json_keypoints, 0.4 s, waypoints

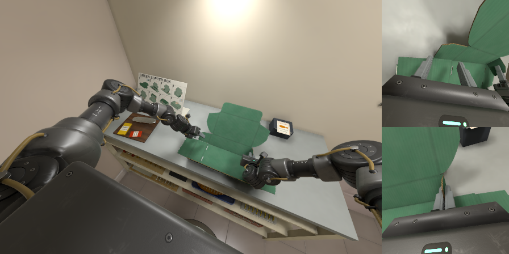R 611 -128 919, 88 0 -48, 0 -100 0, 2. L 613 199 918, 41 -46 -79, -8 -88 47, 60. Base. Camera 122 34 1573, 61 28 -74, 42 -91 0
{"right": {"points": [505.7, -128.0, 975.9, 611.2, -117.1, 918.7, 611.1, -139.2, 918.7]}, "left": {"points": [564.4, 254.1, 1012.9, 610.4, 163.8, 937.2, 616.5, 234.1, 899.5]}, "base": [0.0, 0.0, 0.000]}

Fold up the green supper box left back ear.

{"right": {"points": [505.9, -128.8, 973.5, 612.0, -118.7, 917.4, 612.0, -138.8, 917.4]}, "left": {"points": [589.3, 255.6, 994.2, 629.0, 160.9, 920.3, 647.2, 230.2, 884.7]}}
